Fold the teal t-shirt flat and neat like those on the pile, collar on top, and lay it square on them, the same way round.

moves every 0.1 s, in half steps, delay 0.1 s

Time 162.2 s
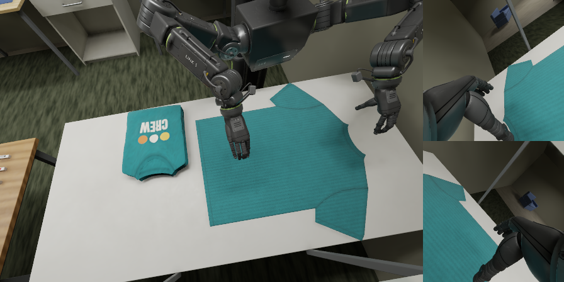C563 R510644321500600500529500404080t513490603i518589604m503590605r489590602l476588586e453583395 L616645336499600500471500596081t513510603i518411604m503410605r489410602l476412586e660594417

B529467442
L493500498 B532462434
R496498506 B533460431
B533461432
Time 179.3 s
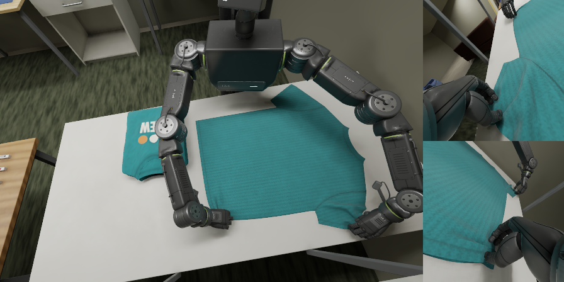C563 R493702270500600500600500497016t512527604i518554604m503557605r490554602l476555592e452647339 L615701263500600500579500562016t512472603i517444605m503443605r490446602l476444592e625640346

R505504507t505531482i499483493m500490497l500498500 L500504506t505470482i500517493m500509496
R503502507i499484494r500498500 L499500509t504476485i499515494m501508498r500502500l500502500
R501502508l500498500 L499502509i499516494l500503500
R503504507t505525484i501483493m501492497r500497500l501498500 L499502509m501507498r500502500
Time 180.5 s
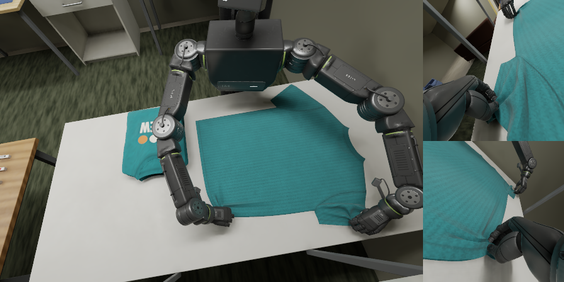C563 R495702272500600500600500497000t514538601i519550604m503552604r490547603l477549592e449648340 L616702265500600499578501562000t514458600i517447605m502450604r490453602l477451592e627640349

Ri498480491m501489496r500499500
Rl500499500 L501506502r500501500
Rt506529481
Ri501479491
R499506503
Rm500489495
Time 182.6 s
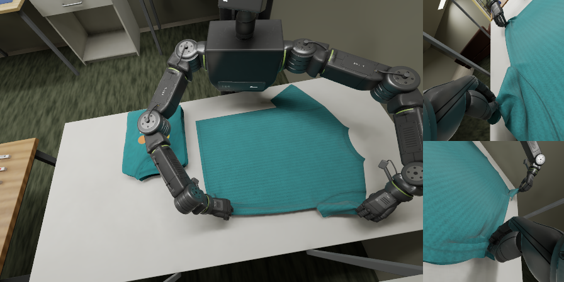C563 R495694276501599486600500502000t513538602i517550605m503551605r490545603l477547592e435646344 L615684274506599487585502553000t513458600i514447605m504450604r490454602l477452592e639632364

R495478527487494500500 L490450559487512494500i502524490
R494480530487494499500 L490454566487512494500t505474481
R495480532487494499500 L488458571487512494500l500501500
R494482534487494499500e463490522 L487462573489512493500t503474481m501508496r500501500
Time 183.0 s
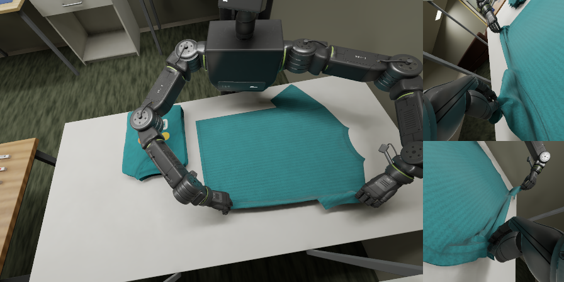C563 R494690280501597477600500505000t513538602i517550605m503551605r490545603l477546592e429645347 L614675284508597478588503547000t516458600i518447606m503453604r490455602l477452592e645630375

R494484534485496499500 L486468578489512493500t502474482i497525489
R492488537485496499500 L487474580487512494500l500501500
R492490537485494499500 L486480582487512494500
R493494539487494499500 L487488584487514494500m500506497e506514579
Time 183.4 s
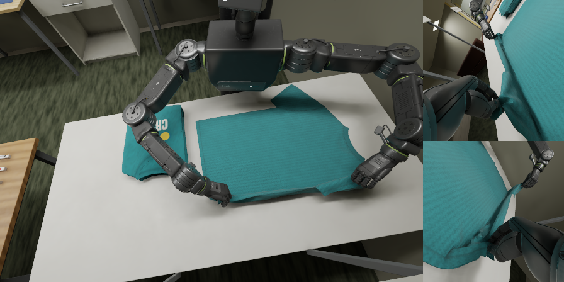C563 R493687286502595468600501507000t513538602i517550605m503551605r490545603l477546592e422644352 L612669297511595470592502540000t516456600i518446606m504456603r490455602l477453592e648631388

R492498537487494499500 L487496584487514494500i499527488e504518580
R494500530489496500500 L490500564e501516559
L492502537r500501500
L496500512500502500500l500501500
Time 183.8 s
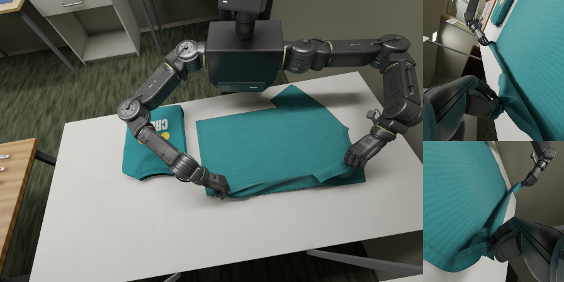C563 R492686291503592460599501511000t513538602i517550605m503551605r490545603l477546592e416644357 L610668310512592461594502533000t516455600i518445606m503457602r490455602l477454592e649633403

Lt502475482
hold
hold
hold
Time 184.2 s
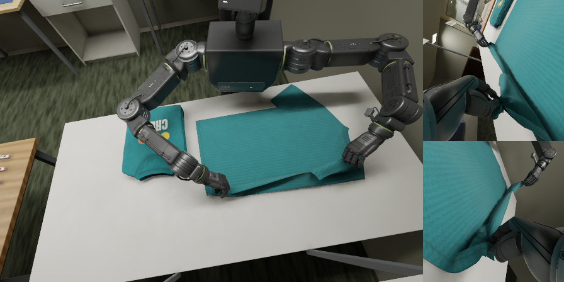C563 R492686292503591460599501511000t513538602i517550605m503551605r490545603l477546592e416644357 L609668311511592461595502532000t517455600i519445606m503458602r490456602l477455592e649634404

hold
L499500503
hold
R498498501
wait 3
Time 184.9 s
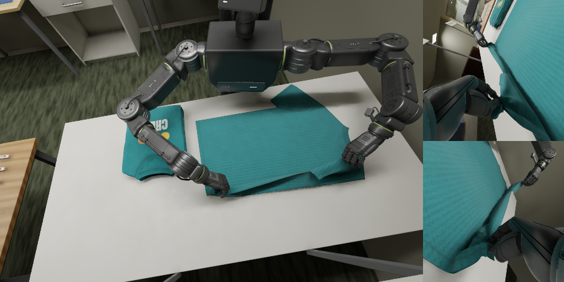C563 R492686292503591460599501511000t513538602i517550605m503551605r490545603l477546592e416644357 L609668311511592461595502532000t517455600i519445606m503458602r490456602l477455592e649634404

hold
R497498514494498500500 L494502530495504498500
R493498528487496499500 L489506557488510496500
R492502537482496498500 L488514575485512495500e490518581
R491506538482496498500 L486522578485512495500
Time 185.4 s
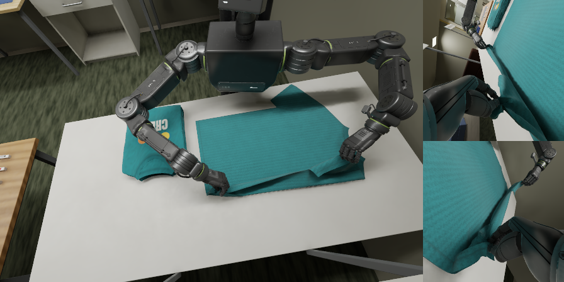C563 R492686294504589456599502512000t513538602i517550605m503551605r490545603l477546592e414644359 L609669317511590457596502529000t517455600i519445606m503458602r490456602l477455592e649634409

R490512531483496500500 L488530571487512494500
R492518529483494500500 L490538566489512493500
R493518526483494500500 L492542559489512493500
R493518526482494498500 L491544555489510493500
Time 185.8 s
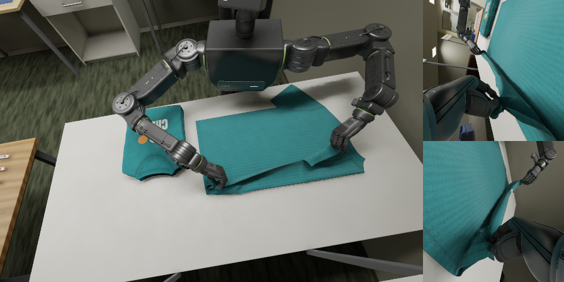C563 R490688299506584446599503515000t513538602i517551605m503551605r490545603l477546592e409645364 L607674329512585449598500522000t517455600i519445606m503458602r490456602l477455592e646637423

R494520524483496500500 L491546550489510493500
R492520520483496500500 L493546545490510495500e476516550
R494522517485496499500 L495546538490510495500
R495520515485496499500 L495546532490510495500
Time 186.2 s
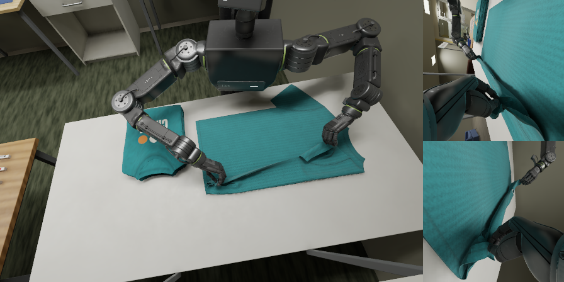C563 R489691303508578438598504517000t513538602i517551605m503551605r490545603l477546592e406647369 L606683337511581442599498516000t517455600i519445606m504458602r490456602l477455592e642639434

R494520513487496499500 L495546527492508495500
R496518512487496499500 L496544525492508496500
R495518510487498500500 L497540520492508496500
R495516510487498500500 L497536516492506496500
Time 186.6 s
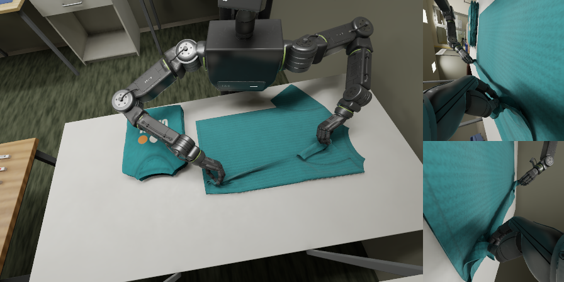C563 R489695305510572432598505519000t513538602i517551605m503551605r490545603l477546592e404650373 L605691342510577437599496511000t517455600i519445606m504459602r490456602l477455592e639641440

R496514508489498500500 L499534513494506496500
R496512506489498500500 L500528511495504498500
L498518507497504499500
hold
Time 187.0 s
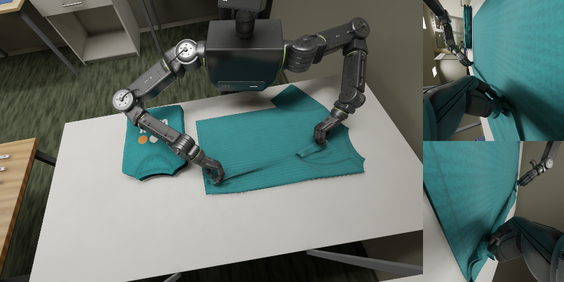C563 R488697305510568427598506520000t513538602i517551605m503551605r490545603l477546592e404651375 L605697343509574434600495508000t517455600i519445606m504459601r490456602l477455592e637643442

hold
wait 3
L501500502
R500500500 L503500501
hold
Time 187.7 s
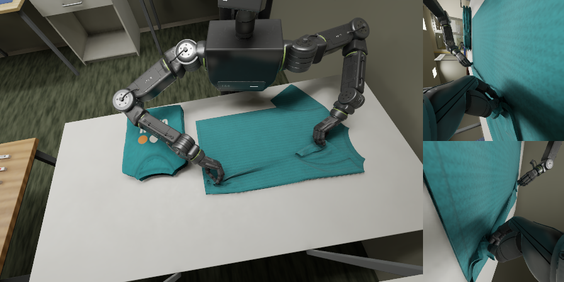C563 R488698305510567426598507520000t513538602i517551605m503551605r490545603l477546592e403652375 L605697343509574434600495507000t517455600i519445606m504459601r490456602l477455592e637643442

hold
hold
R499498496 L501498497e500506496
R498498490 L501498491e505504492
R499496485 L502500489e506506487
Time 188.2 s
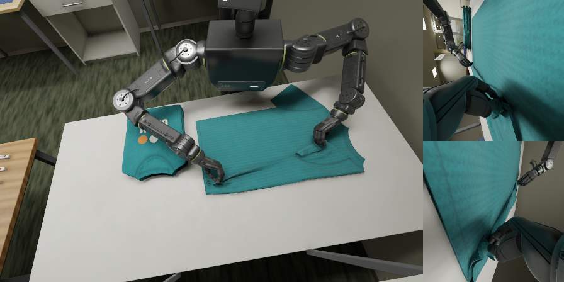C563 R488698305510567426598507520000t513538602i517551605m503551605r490545603l477546592e404652375 L605697343509574434600495507000t517455600i519445606m504459601r490456602l477455592e637643442

R498496484 L502500489
Rt504523487i500482493m501490496r500501500l500501500 Lt500483489i498523491m500501500r500499500l500499500
Rt501504498i500493497m500496498r500505500l500505500 L499498498t497501500i498513496m500495502r500496500l500495500
Rt500491503i501500500m501500500r500507500 Lt496516504i499504499m500490504r500492500l500494500
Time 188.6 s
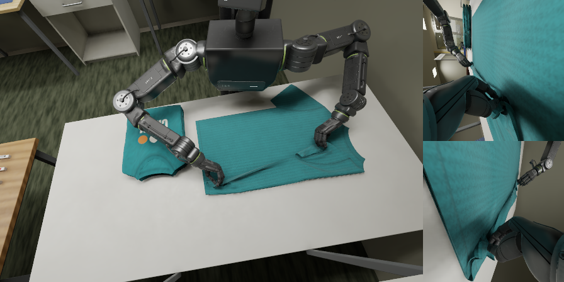C563 R488697302510567427598507520000t513538602i517551605m503551605r490545603l477546592e404651374 L605697341509574434600495507000t517455600i519445606m504459602r490456602l477455592e638644440

Rt499488503i499501500m500501500l500505500 Lt495519504m500490503
Rt499488502l500504500 Lt495520504i499504499m500491503l500495500
Rt499493501i500501500 Lt497512502m500495501
Rt500499500 Lt500503500m500499500
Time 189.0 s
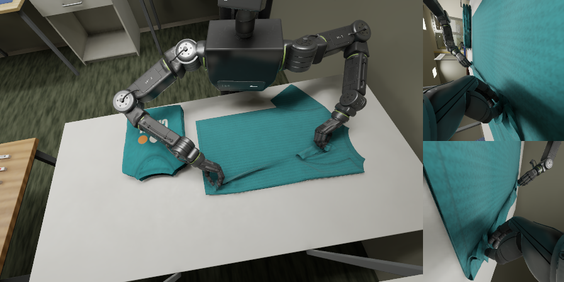C563 R488697302510567426598507520011t513528605i517551605m504551605r490551603l477552592e404651374 L605697341509574434600495507011t513472604i518448605m503448605r490449602l477449592e638644440

Rt500499500i500503500m500502500r500503499l500503500 Lt501501500i500497500m500499500r500497500l500496500
Rt500499500m500503500l500503500 Lm500499500
Rt500498500r500503500 Lr500497500
Li500498500
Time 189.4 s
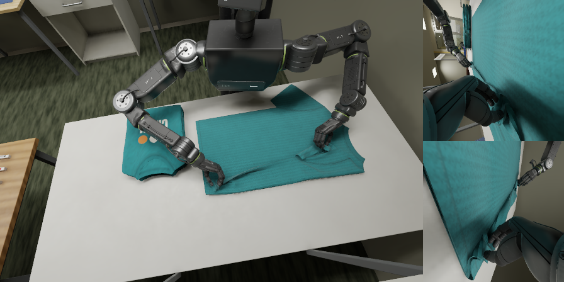C563 R488697302510567426598507520015t512525605i518554605m503553605r490553602l477555592e404651374 L605697341509574434600495507016t513476604i517447605m503446606r490446602l477444592e638644440

Rt500498500i500502500m500502500r500502500l500502500 Lt500502500i500497500m500498500r500497500l500498500
Rt500497500i500503500m500503500r500503500l500504500 Lt500503500i500496500m500497500r500497500l500497500
hold
hold
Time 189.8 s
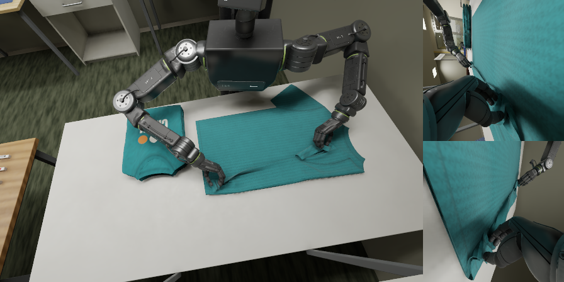C563 R488697302510567426598507520021t512523605i517556605m503556605r490557602l477559592e404651374 L605697341509574434600495507022t513478604i517443605m503444606r490443602l477441592e638644440

Rt500498500i500502500m500502500r500502500l500502500 Lt500502500i500499500m500498500r500498500l500498500
Rt500496500i500503500m500503500r500504500l500503500 Lt500503500i500497500m500496500r500497500l500497500
Ri500503500m500503500r500503500 Lt500503500r500497500
hold
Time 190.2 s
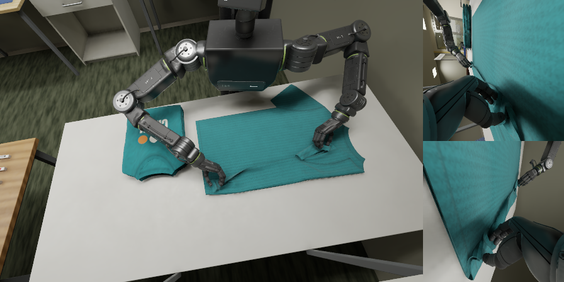C563 R488697302510567426598507520027t512520605i517559605m503559605r490560602l477562592e404651374 L605697341509574434600495507027t512480604i517441605m503441606r490440602l477439592e638644440

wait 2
Rt500498500i500502500m500502500r500502500l500502500 Lt500502500i500498500m500498500r500498500l500498500
Rt500497500i500503500m500503500r500503500l500503500 Lt500503500i500497500m500497500r500497500l500496500
Lt500503500
hold
Rt501498500i500502500m500502500r500502500l500502500 Lt500502500i500498500m500499499r500498500l500499500
